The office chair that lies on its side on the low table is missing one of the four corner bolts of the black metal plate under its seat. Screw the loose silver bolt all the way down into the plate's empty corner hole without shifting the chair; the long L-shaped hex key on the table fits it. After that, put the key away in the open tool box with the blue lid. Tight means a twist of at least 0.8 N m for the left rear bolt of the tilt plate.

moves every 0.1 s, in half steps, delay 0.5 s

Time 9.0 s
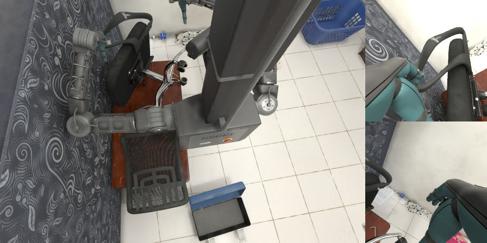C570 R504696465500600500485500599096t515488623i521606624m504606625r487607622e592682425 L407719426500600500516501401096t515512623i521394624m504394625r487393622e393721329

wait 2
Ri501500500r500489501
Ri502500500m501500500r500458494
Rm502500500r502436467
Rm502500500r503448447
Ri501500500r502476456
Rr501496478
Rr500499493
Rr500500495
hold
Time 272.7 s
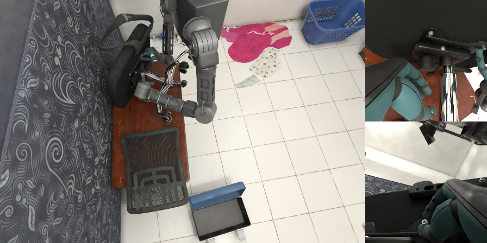C570 R439790469412480458516402514005t515534623i516563625m507545564r490542558e482759547 L453793421553563558583446483022t515471624i521434626m504434625r488434622e532746354

R507490499566508476500m500500502
R504486502592510467500
R501486502604510462500
R500486494600508463500
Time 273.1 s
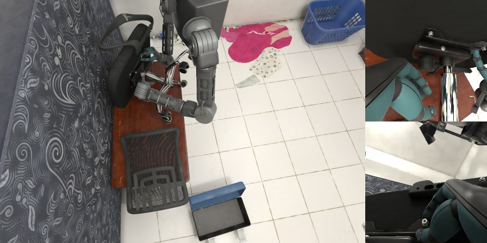C570 R438790469411480458516402513013t515526624i516565625m507544572r490540565e482759547 L453793421553563558583446483022t515471624i521434626m504434625r488434622e532746354

R503488487584504469500
R501490489572504474500e556472526
R499492493566506476500
R500494494564506477500
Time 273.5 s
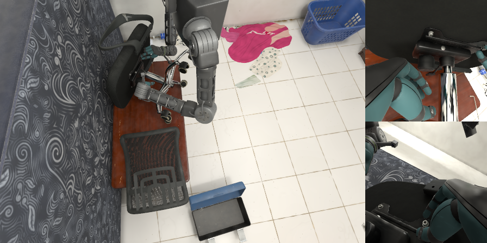C570 R439790469408516463497406467011t515528625i516565625m507544574r490540566e484752563 L453793422553563558583446483022t515471624i521434626m504434625r488434622e532746354

R499494493560506478500e525516477
R497496490560504478500e477530467
R494498490566506476500e448548450
R494502490579508470500e462564411
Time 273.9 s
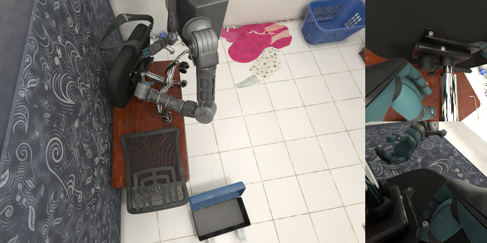C570 R439789468414550488477442422011t515528625i516565625m507544574r490540566e491742577 L453793421553563558583446483022t515471624i521434626m504434625r488434622e532746354

R497504490591508465500e486574371
R497506487601508462500
R493506488603508461500
R492502491572506471500
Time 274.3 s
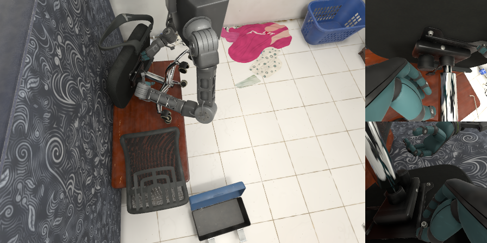C570 R439789468423562516467484407011t515528625i516565625m507544574r490540566e497744572 L453793421553563558583446483022t515471624i521434626m504434625r488434622e532745355

R497500497532504486500
hold
hold
R498500501
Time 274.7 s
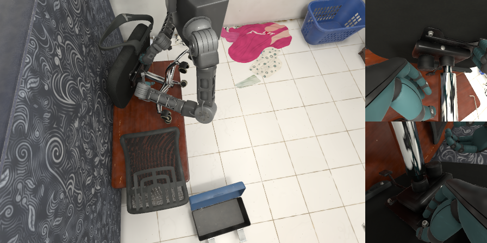C570 R439789467440553560465550420011t515528625i516565625m507544574r490540566e492758549 L453793421553563557582446483022t515471624i521434626m504434625r488434622e532745355

hold
Rt500505500i500496500
hold
Rt500505500i500496500
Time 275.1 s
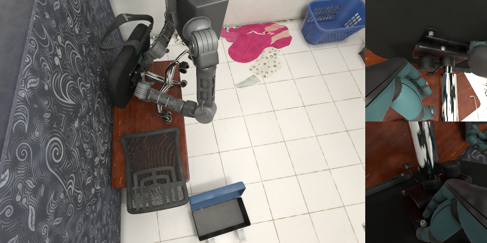C570 R438789467446543572469570435011t515528625i516565625m507544574r490540566e491762532 L453793422553563558583446483022t515471624i521434626m504434625r488434622e532745354

Rt500505500i500495500
Rt500505500i500495500
Rt500505500i501495500
Rt500502499i500498499
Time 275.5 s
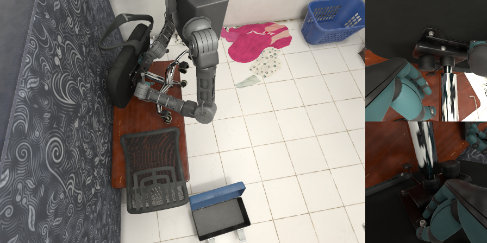C570 R438789467446543572469569435008t515530625i516564625m507544574r490540566e491762532 L453793421553563558583446483022t515471624i521434626m504434625r488434622e532745355

Rt500506498i501495498m500500499r500500499
Rt501510496i502491496m500500497r500500497
Rt501512496i502489496
Rm500500497r500500497
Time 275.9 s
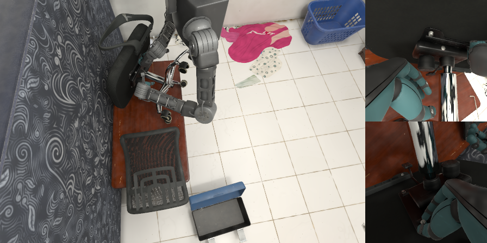C570 R438789467446543572469569435001t515535625i516559626m507544574r490540566e491762533 L453793421553563558583446483022t515471624i521434626m504434625r488434622e532745355

Rm500500497r500500497
Rm500500497
Rt501509497i501492497m500500497r500500497
R498500501490500503500t500505499i500495499m500500497r500501497
R500498503471498512500t500504499i500497499m500500497
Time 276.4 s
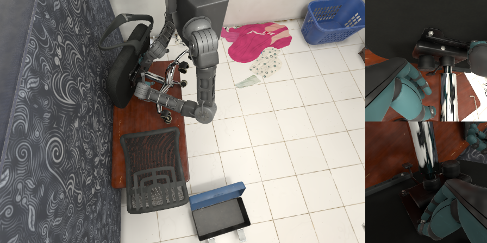C570 R438789467446543572469569435000t515537624i516557625m507544572r490540563e491762532 L453793421553563558583446483022t515471624i521434626m504434625r488434622e532745355

R502496506453494519500t500506498i500497499r500501499
R502496509444494521500t501508498i501496499r500501500
R502496509443494519500t501509497i501495498m500500499r500501499
R501498507444494521500t501509497i501493498m500501498
R501500507444494521500t501510497i501491497r500501498
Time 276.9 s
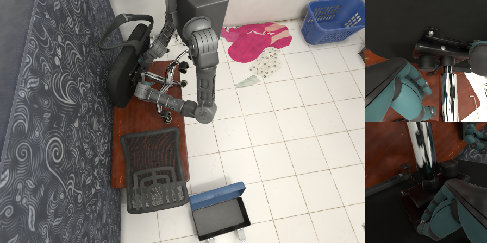C570 R438789467445546570468566432000t515536625i516557625m507544567r490541559e491762533 L453793421553563558583446483022t515471624i521434626m504434625r488434622e532745355

R501500507443494522500t501511497i501490497m500501498
R498502507443494522500t502511497e487452578
R498502507443494522500
R498504507444494521500t502511496
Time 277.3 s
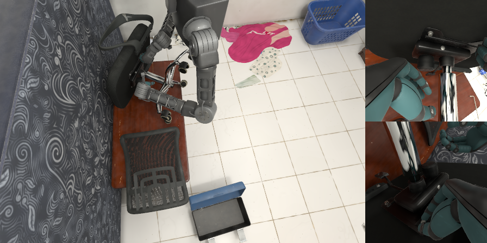C570 R438788468435560547464531412000t515537624i516557625m507544565r490542558e493757551 L453793421553563558583446483022t515471624i521434626m504434625r488434622e532745355

R498504507444494521500e481470537
R498504507446494522500
R497504505444494523500
R498506504443494522500
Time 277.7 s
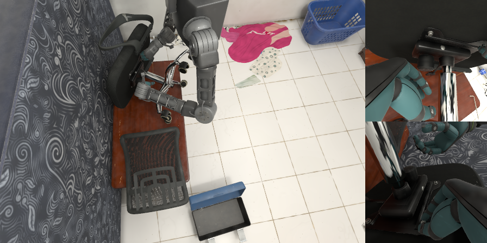C570 R439789468425563520467489406000t515536624i516556625m507545563r490543556e493748569 L453793421553563558582446483022t515471624i521434626m504434625r488434622e532745355

R497506503443494522500
R497506503443496522500
R497506503443496522500
R497506503443496522500
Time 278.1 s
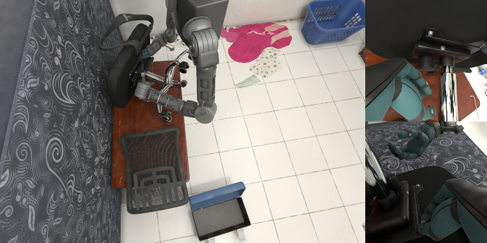C570 R439789469415552490476446419000t515537624i516557625m507545563r490543556e488741578 L453793421553563558583446483022t515471624i521434626m504434625r488434622e532745354

R496506501443494522500
R496508501443496522500t504510497
R494508500443496522500
R494508500441496520500
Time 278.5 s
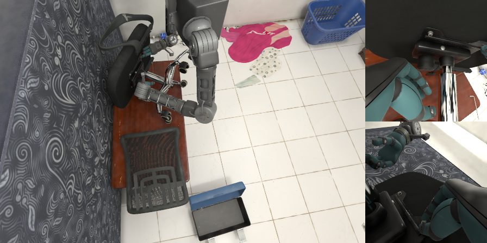C570 R439789469410534472487419442000t514537624i516557625m507545563r490543556e484743575 L453793422553563558583446483022t515471624i521434626m504434625r488434622e532745354

R493508498441496520500
R495506497453496519500
R496502498475500511500
hold
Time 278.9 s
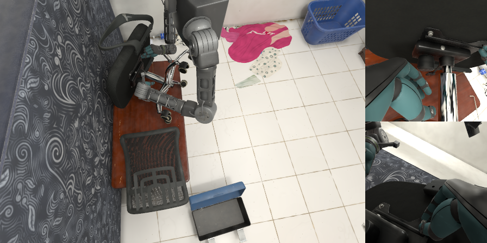C570 R439790469409507459502403477000t515537624i516557625m507545563r490543556e482751565 L453793421553563558583446483022t515471624i521434626m504434625r488434622e532745354

R497500500497502500500
hold
hold
Rt501505499i501494498
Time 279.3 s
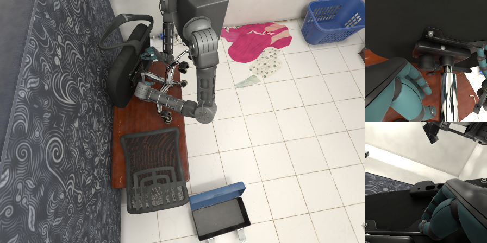C570 R439790469412481457515402512000t515538624i516558625m507545563r490543556e481758549 L453793421553563557582446483022t515471624i521434626m504434625r488434622e532746354

R494498500t500501500i500499500
Rt500498500i500502500
Rt500496500i499504500
Rt500493500i499507500m500500502r500499502
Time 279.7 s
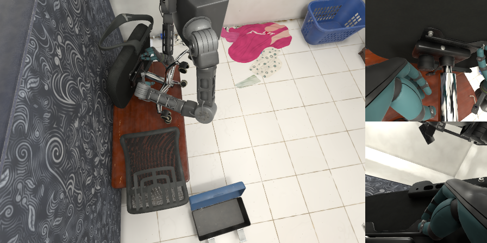C570 R439790469411480458515402514000t516538624i516558625m507545563r490543556e481759546 L453793421553563558583446483022t515471624i521434626m504434625r488434622e532745354

R497500500t500492500i499507499m500498504r500499505
Rt499491501i500504500m499499507r500497506
Rt498490501i500501500m499500505r500498506
R500500500t498494501m500500504r500499505
R504500499t499500500m500500502
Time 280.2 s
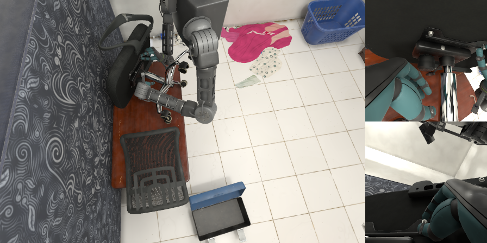C570 R438790469411480458515402514002t516536624i515561626m507545563r490543556e480759547 L453793421553563558583446483022t515471624i521434626m504434625r488434622e532746354

R509498498516502494500t500503500i500499500m500500502
R507494496551506480500m500500502r500500501
R506488500582508470500m500500502
R503486503598508465500m500500502
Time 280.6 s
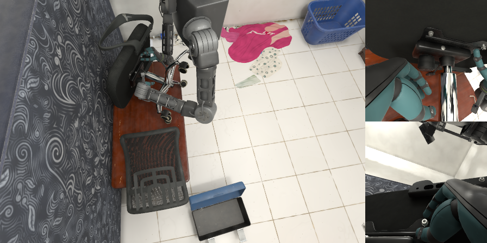C570 R438790469411480458515402514014t515526624i515566626m506544569r490540563e480759546 L453793421553563558583446483022t515471624i521434626m504434625r488434622e532745354

R502486499603510464500m500500502
R501488492594508466500
R503490487579506470500e544464544
R501492489569504473500e557482518
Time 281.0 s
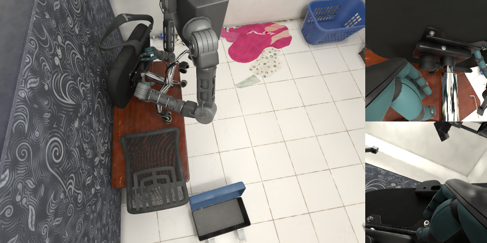C570 R439790468409497459507401492011t515528624i515565626m506544572r490540566e481757553 L453793421553563557583446483022t515471624i521434626m504434625r488434622e532745354

R499492493566506476500e560496497
R498492494564506477500e533510483
R498496491562506477500e491526471
R497498490564504477500e474540454
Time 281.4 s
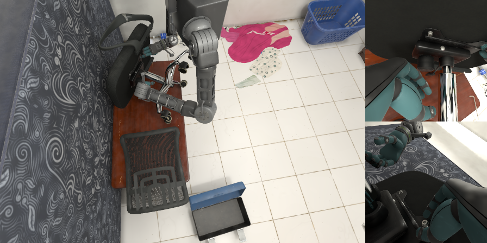C570 R439790468412542479482428432011t515528624i515565626m507544574r490540566e485744575 L453793421553563558583446483022t515471624i521434626m504434625r488434622e532745355

R495500491572506474500e487556425
R497502490582508470500e504566390
R495504488591508465500e504572353
R491506486603508461500e491564325
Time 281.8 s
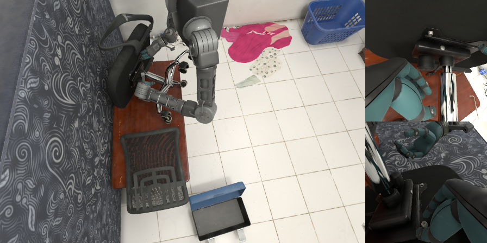C570 R439789468420560507469469410011t515528624i515565626m507544574r490540566e495742575 L453793421553563558582446483022t515471624i521434626m504434625r488434622e532745354

R491504489590508464500
R495500494551504480500
R500500503518502493500
hold
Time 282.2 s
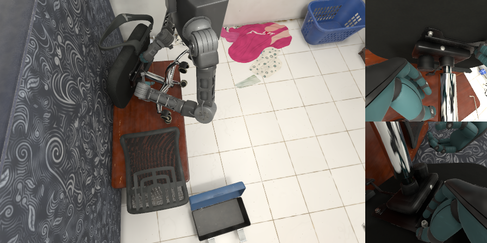C570 R439789468433560543463524410011t515528624i515565626m507544574r490540566e493753561 L453793422553563558582446483022t515471624i521434626m504434625r488434622e532746355

hold
R497502500t500505500i500495500
hold
Rt500505500i500495500
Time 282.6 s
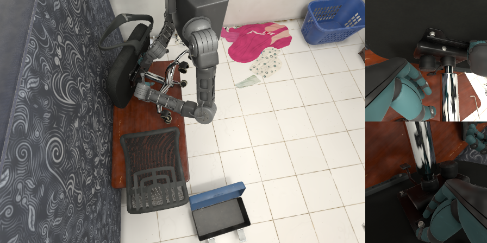C570 R438789466446543572469569435011t515528624i515565626m507544574r490540566e490762533 L453793420553563557583446484022t515471624i521434626m504434625r488434622e532745355

Rt500505500i501494500
Rt500504500i501494500
R500500500497500503500t500505500i500497500
R501498502478498508500t500503499i500496499
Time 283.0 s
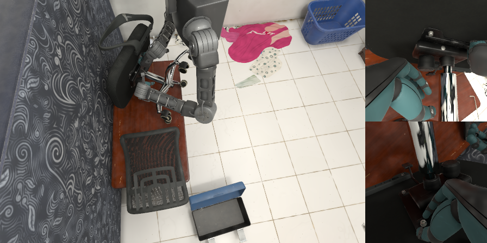C570 R438789467446543572469570435008t515530624i515563626m507544574r490540566e490762533 L453793421553563558583446483022t515471624i521434626m504434625r488434622e532745355

R502496506458496515500t500507497i501493497m500500498r500500499
R502494509446494519500t501512496i502489496m500500497r500500497
R502496509444494521500t501512496i502489496m500500497
R502496509444494521500m500500497r500500497
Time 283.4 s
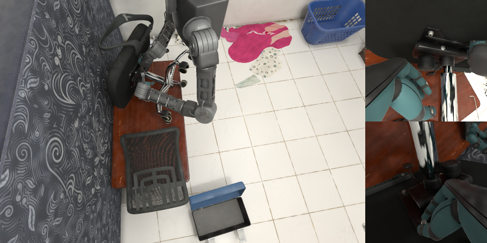C570 R438789467446544572469569435001t515535625i516558626m507544574r490540566e490762533 L453793421553563558583446483022t515471624i521434626m504434625r488434622e532745355

R501498507444494521500m500500497r500500497
R501500507444494521500m500500497
R499500508443496522500m500500497r500500497e491452580
R499502508443496522500t501509497i501490496m500500497r500501497
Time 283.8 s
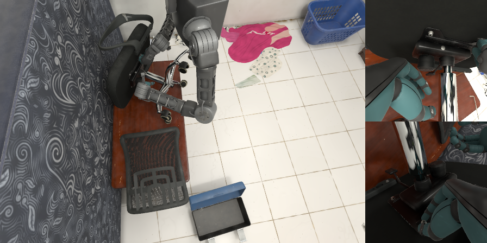C570 R438789468439556556465544417000t515537624i516557626m507544572r490540564e492759545 L453793421553563558583446483022t515471624i521434626m504434625r488434622e532745355

R499502508444494521500t502510497i502489496m500500497
R499502508446494522500m500500497r500501498e485466541
R499504508444494521500m500500497r500501498
R500504506444494521500i501489496m500501498
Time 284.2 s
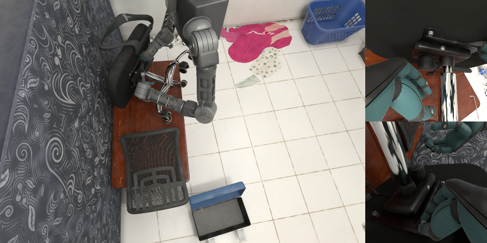C570 R438789468427563526466499406000t515537624i516557626m507544568r490540560e492748568 L453793421553563558583446483022t515471624i521434626m504434625r488434622e532745355

R500504506444494521500
R500506506441496520500m500501499r500501499
R498506504441496520500
R498506504441494520500
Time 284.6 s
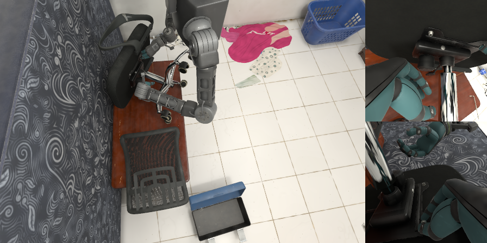C570 R439789469419558502472463411000t515537624i517557625m507544565r490541558e491742576 L453793421553563558583446483022t515471624i521434626m504434625r488434622e532745355

R498506504444494521500
R497506503444496521500
R497508503443496519500
R497508503443496519500
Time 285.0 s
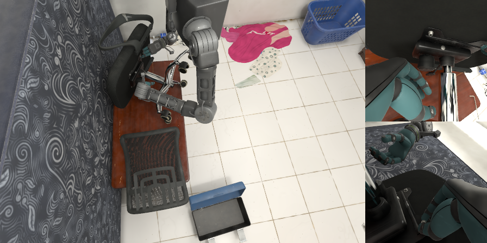C570 R439789469412542478483429432000t515537624i516557625m507545563r490542556e486741577 L453793421553563558583446483022t515471624i521434626m504434625r488434622e532745355

R496508501444496521500
R496508501444496521500
R496508501447496518500
R497506500465498511500
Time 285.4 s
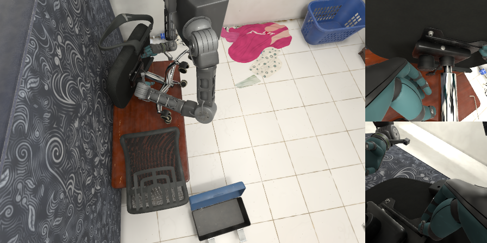C570 R439790469409517462498407464000t515537624i516556625m507545563r490543556e482748570 L453793421553563558583446483022t515471624i521434626m504434625r488434622e532745355

R497502500485500504500
hold
hold
Rt502507497i501492497
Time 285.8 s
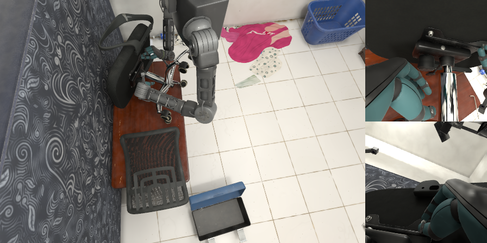C570 R439790469411487457512401503000t515537624i516557625m507545563r490543556e481756554 L453793421553563557583446483022t515471624i521434626m504434625r488434622e532745355

Rt500502499i500497499
R496500501t500499500i500501500
Rt500497500i500503500
Rt500495500i499505500
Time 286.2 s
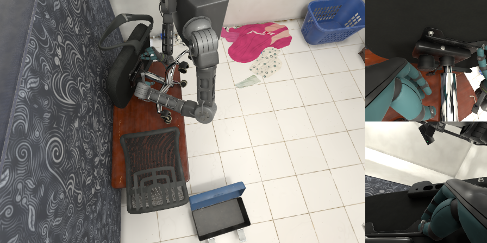C570 R439790469412480458516402514000t515537624i516557625m507545563r490543556e480759547 L453793421553563558583446483022t515471624i521434626m504434625r488434622e532745355

Rt500492501i499507500m500498503r500498504
Rt499490501i499506500m500499504r500497506
Rt499489501m500499507r500497507
Rt498489501i500501500m500500504r500499506
Rr500500504
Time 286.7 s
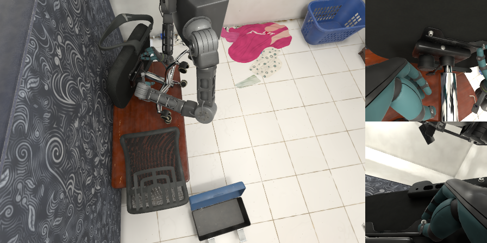C570 R439790469412480458516402514001t515536624i516559625m507545563r490543556e480759547 L453793421553563558583446483022t515471624i521434626m504434625r488434622e532745355

Rt499501500i500499500m499500502r500501503
R504500499t500504500
R507500496506502498500t500505500m500500502
R507496496535504486500m500500502
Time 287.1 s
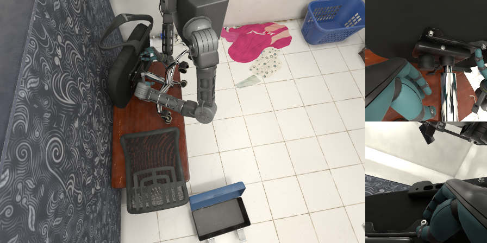C570 R438790469411480458516402514014t515526624i515566625m507544569r490539563e480759547 L453793421553563558583446483022t515471624i521434626m504434625r488434622e532745355

R506490498569508473500m500500502
R505488503594508466500m500500502
R503486500604510462500m500500502
R500486494598508465500m500500502
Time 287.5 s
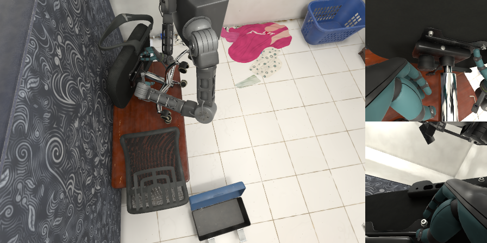C570 R438790469411480458516402514013t515527624i515565626m506543570r490540566e480759547 L453793421553563558583446483022t515471624i521434626m504434625r488434622e532745355

R501488489584506469500
R502492490573504472500e552474527
R502494493568506475500e562490505
R500494494564506477500e551506489
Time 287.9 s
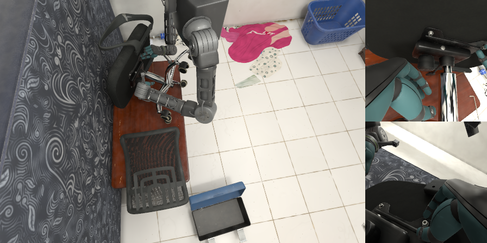C570 R439790469409523467493410456010t515529624i515565626m506543573r490540566e483747570 L453793422553563558583446483022t515471624i521434626m504434625r488434622e532745355

R498494491563506479500e508522475
R497496490562504477500e476534462
R494498490569506473500e479550437
R495502491579508470500e497564403
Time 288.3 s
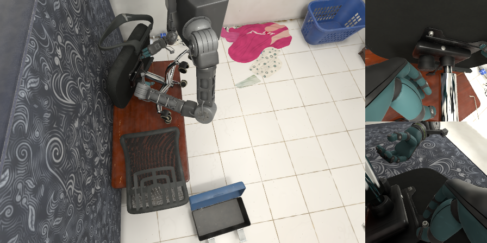C570 R439789468415551489476444421010t515529624i515565626m506543574r490540566e489742577 L453793421553563558583446483022t515471624i521434626m504434625r488434622e532745355

R498504488588508468500
R495506488597508463500
R491504489598508462500
R492500491568506472500
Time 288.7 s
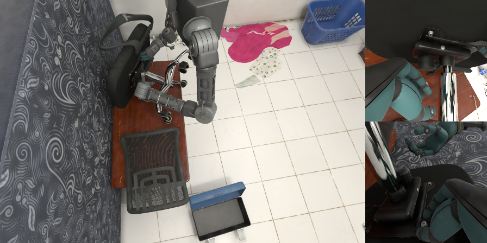C570 R439789468424562518467487407010t515529624i515565626m506543574r490540566e493745573 L453793421553563558583446483022t515471624i521434626m504434625r488434622e532745355

hold
hold
R501502507503500500500
hold
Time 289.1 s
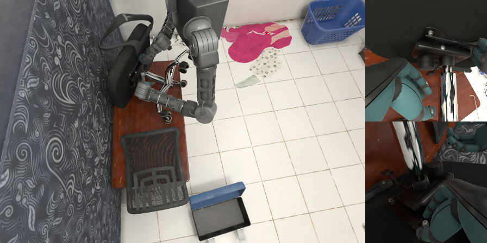C570 R438789468441553561465551421010t515529624i515565626m506543574r490540566e493758548 L453793421553563557582446483022t515471624i521434626m504434625r488434622e532745354

hold
Rt500505500i500495500
hold
Ri500494500
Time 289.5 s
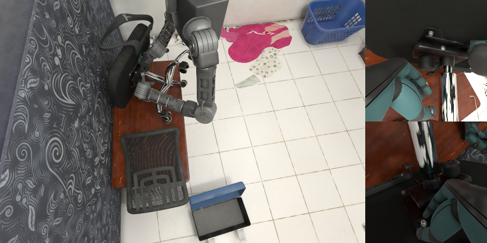C570 R438789468446544572469569435010t515529624i515565626m506543574r490540566e491762533 L453793422553563558583446483022t515471624i521434626m504434625r488434622e532745354

Rt500504500i501494500
Rt500504500i501494500
Rt500504500i500499499
Rt500501500i500496499
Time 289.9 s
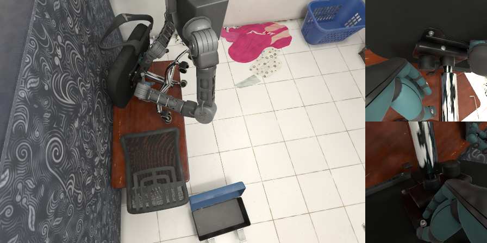C570 R438789467446543572469570435007t515531624i515563626m506543574r490540566e491762532 L453793421553563558583446483022t515471624i521434626m504434625r488434622e532745355

Rt500505498i501492497m500500499r500500499
Rt501509497i502487496m500500497r500500497
Rt501509497
R498500501t501509497i502488496m500500497r500500497
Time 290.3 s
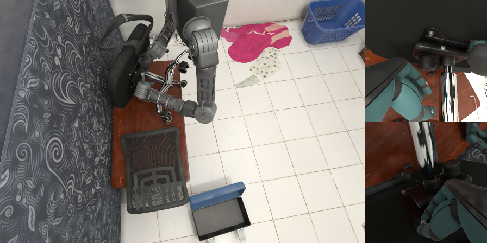C570 R438789467446543572469570435000t515535625i516558626m506543574r490540566e491762532 L453793421553563558583446483022t515471624i521434626m504434625r488434622e532745355

Rt500506498i501492497m500500497r500500497
Rt500504499i501494498m500500497
Rm500500497r500500497
R498500501496500501500m500500497r500501498
R500498503478498508500
R502496506459496516500
R502494509447494521500
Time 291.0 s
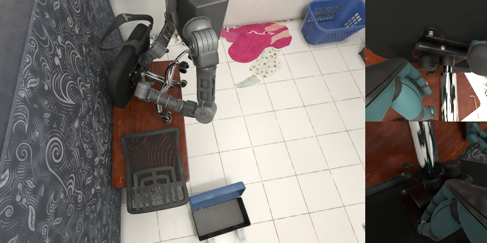C570 R438789467446543572469570435000t515536624i516557626m506544569r490541561e491762532 L453793421553563558583446483022t515471624i521434626m504434625r488434622e532745355

R502496509444494521500
R502498509441494520500t501507498i501492498
R502498509441494520500t501508497i501491497m500501499r500501499
R501500510444494521500t502509497i502491497m500501498r500501498
R499500508446494522500t502510497i502489496m500501498e489452580
